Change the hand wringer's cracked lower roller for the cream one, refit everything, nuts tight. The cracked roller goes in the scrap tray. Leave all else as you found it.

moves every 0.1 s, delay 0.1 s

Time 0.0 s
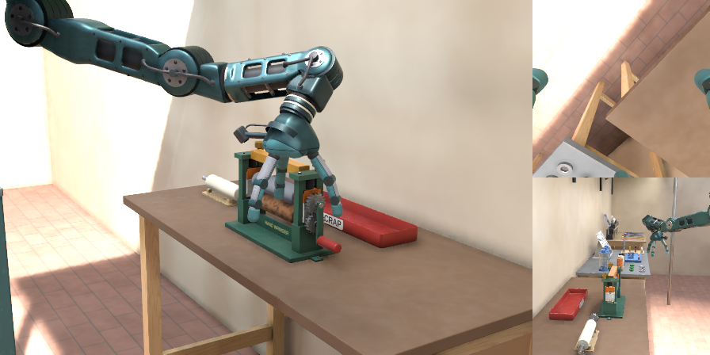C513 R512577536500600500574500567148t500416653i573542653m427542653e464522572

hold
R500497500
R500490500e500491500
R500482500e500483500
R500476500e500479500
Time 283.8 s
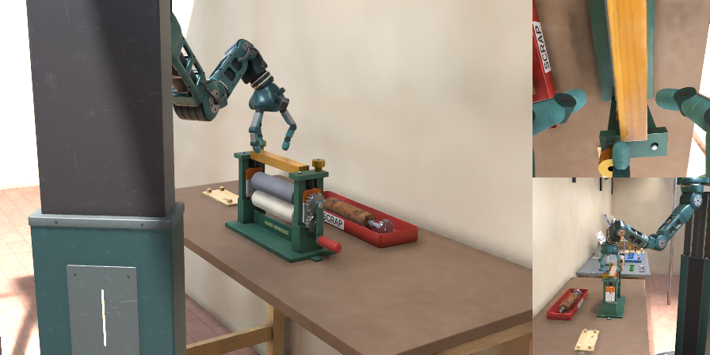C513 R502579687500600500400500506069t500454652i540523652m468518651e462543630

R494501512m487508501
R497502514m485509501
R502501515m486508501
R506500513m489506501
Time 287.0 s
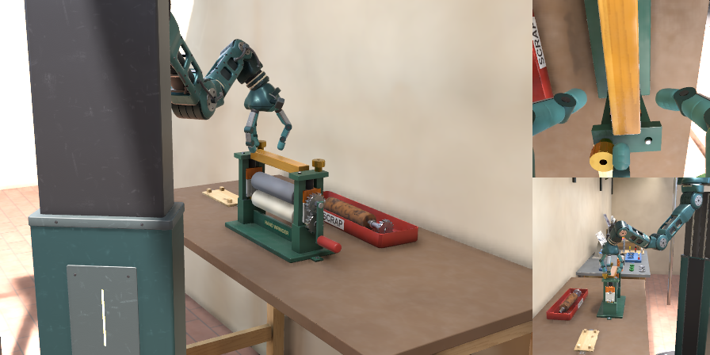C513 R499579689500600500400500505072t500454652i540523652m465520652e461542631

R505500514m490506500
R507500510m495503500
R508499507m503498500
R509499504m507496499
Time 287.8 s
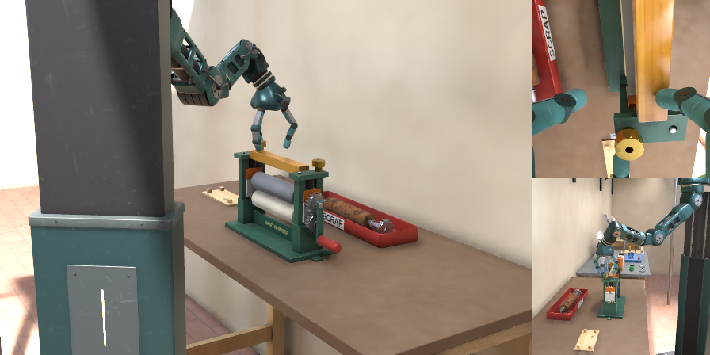C513 R504580696500600500400500505079t500454652i540523652m455526652e464536636

R508500491m509495500
R506500488m510494499
R503500487
R498500487m511494499
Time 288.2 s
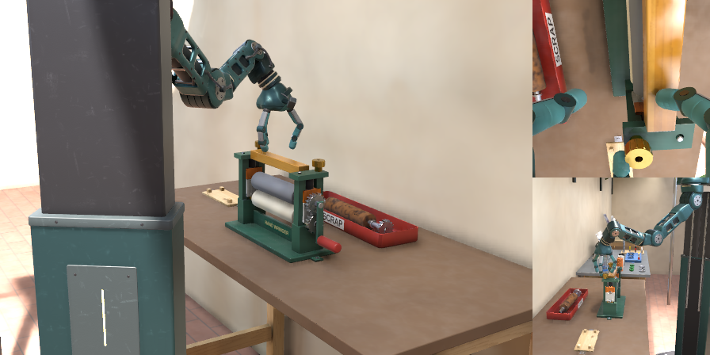C513 R508580693500600500400500506079t500454652i540523652m456526653e466537634

R494500488
R492501489
R490502492m501500500
R489501495m498501500
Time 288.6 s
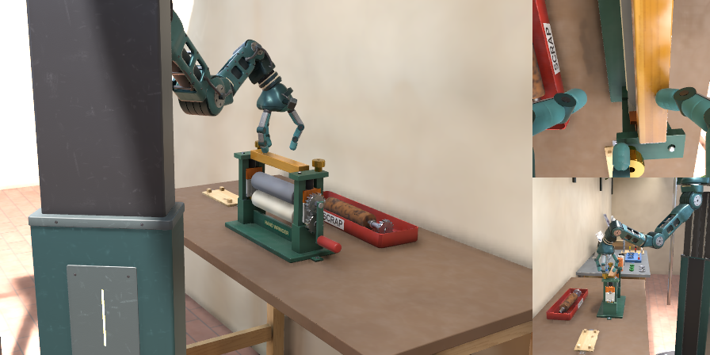C513 R508579688500600500400500506070t500454652i540523652m467519652e465541631

R489501498m495503500
R490501501m494504501
R490501503m492505501
R490501506m490506502
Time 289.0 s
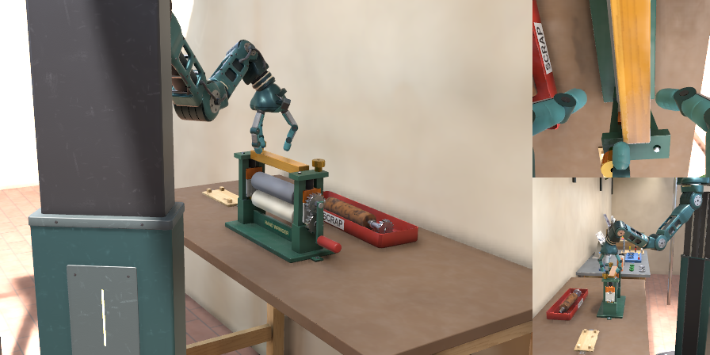C513 R503580687500600500400500506069t500454652i540523652m468518651e463543630

R491501509m489507502
R494501512m487507502
R497502514m486508501
R502501515m487508501
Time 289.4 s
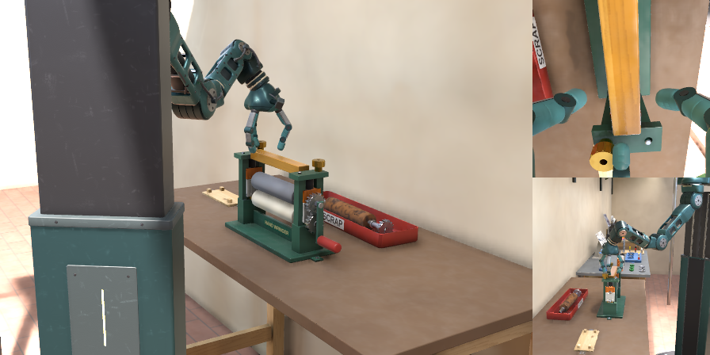C513 R499580689500600499400500505071t500454652i540523652m465520652e461542631

R506500514m490506500
R508500510
R508500507m502499500
R504499503m506496500
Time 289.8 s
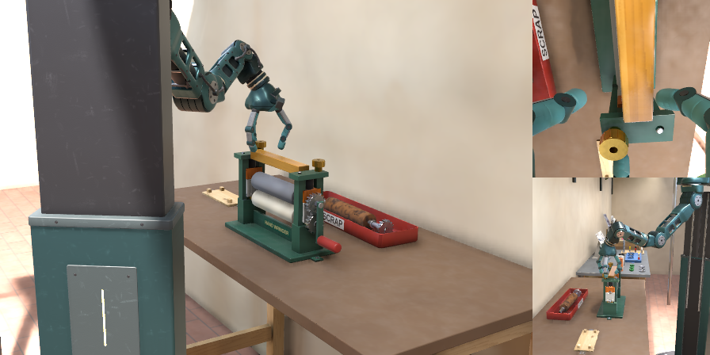C513 R501580694500600499400500505081t500454652i540523652m452527653e462538635

Rm507496500
Rm506496499
Rm507496499
R500500500m507496499
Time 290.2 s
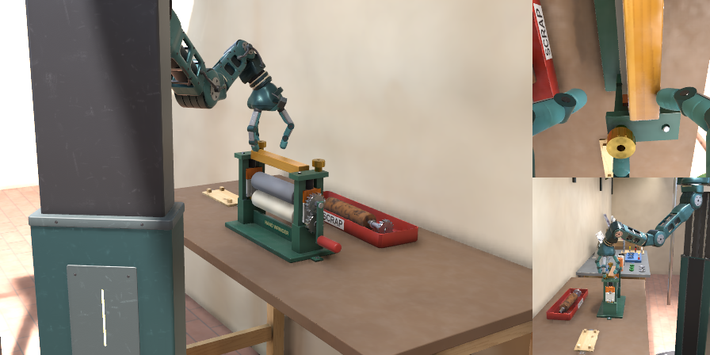C513 R502580695500600500400500505080t500454652i540523652m455526653e463537636

R495499501m507496499
R490499502m507496499
R491499498m506496499
R496500493m502499500
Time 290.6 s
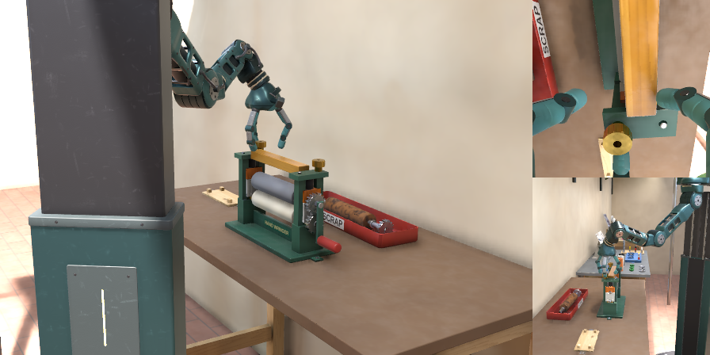C513 R500580696500600500400500505075t500454652i540523652m461523652e461537636

R504500493m498501501
R511500496
R515500499
R516500502
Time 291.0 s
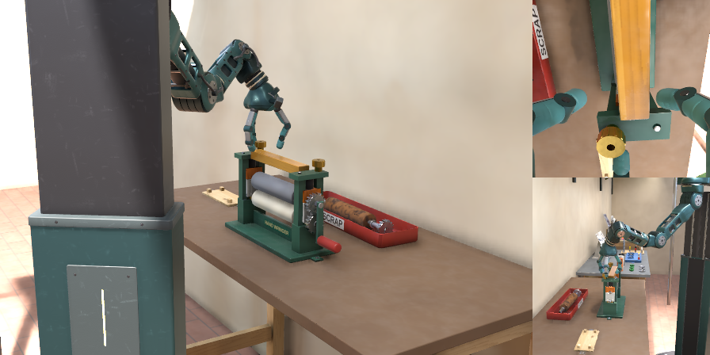C513 R500580694500600500400500505078t500454652i540523652m457525653e462539635

R517500501m507496499
R517500499m509495499
R514500495m511494499
R511500495m511493499
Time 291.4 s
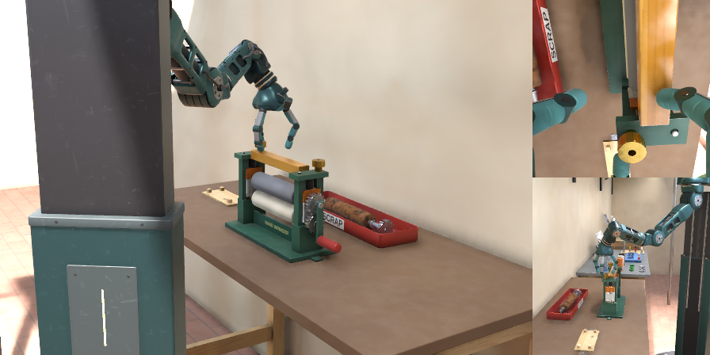C513 R506580695500600500400500505081t500454652i540523652m454527653e465536636

R506500504m511494499
R501499515m507496499
R490499518m499501500
R479500515m496503501
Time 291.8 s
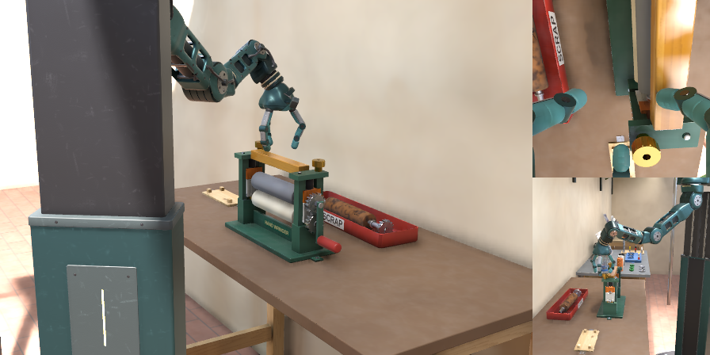C513 R509580696500600500400500505072t500454652i540523652m465520652e467532638

R473500503m495503501
R474500491
R485500484
R498499484
